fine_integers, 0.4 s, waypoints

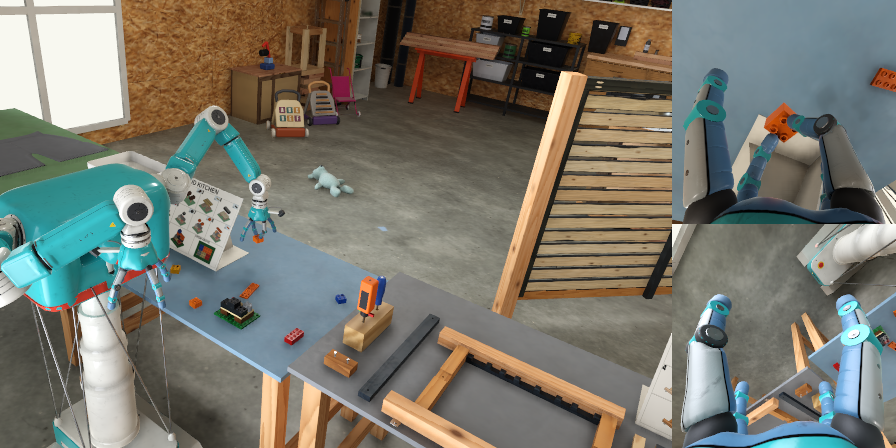R 458 -155 422, 0 0 -100, 0 100 0, 126, tips 0 -73 123, 72 0 123, 0 72 123, -72 0 123. L 108 630 126, 1 0 -100, 96 -27 1, 18, tips 0 14 123, 75 0 122, 0 -18 123, -76 0 122. Base. Camera 1318 -739 1129, -47 76 -45, 82 57 10
45785,-15498,42229,-27,31416,-1,12610,0,-7256,12322,7238,0,12328,0,7238,12328,-7238,0,12328,10815,63030,12577,24949,19007,76,1825,0,1372,12304,7528,0,12215,0,-1793,12302,-7564,0,12177,0,0,0

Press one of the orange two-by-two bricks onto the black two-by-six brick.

45797,-15496,42225,-28,31406,1,12610,0,-7253,12323,7235,0,12329,0,7235,12329,-7235,0,12329,23119,54365,14135,28688,12730,22,377,0,411,11818,7515,0,12223,0,-406,11656,-7554,0,12184,0,0,1
